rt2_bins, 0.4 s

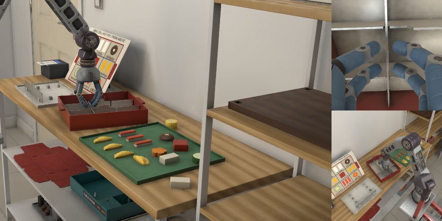R 774 -28 66, 1 0 -100, 97 -23 1, 15, tips 18 -16 147, 18 16 147, -18 16 147, -18 -16 147. Base. Camera -39 -1715 657, 55 78 -31, 82 -57 4

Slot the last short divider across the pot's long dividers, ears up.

0 114 186 141 127 128 135 223 128 128 128 128 128 128 128 128 128 128 128 128 128 128 128
